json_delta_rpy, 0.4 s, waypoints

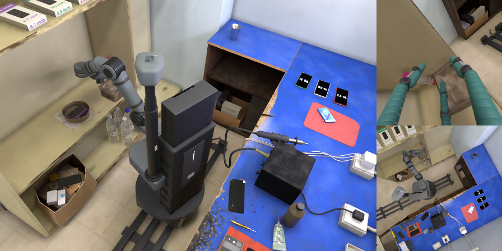R 630 -67 709, 26 -77 -58, -95 -32 0, 76. Base. Camera -676 608 1835, 46 -49 -74, -67 -74 7

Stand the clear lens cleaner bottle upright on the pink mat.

{"arm": {"position": {"x": 115.5, "y": 58.0, "z": -40.7}, "rotation": {"roll": -24.3, "pitch": -8.3, "yaw": 1.7}}, "base": {"forward": 0.0, "left": -0.2, "turn_left": 0.0}}
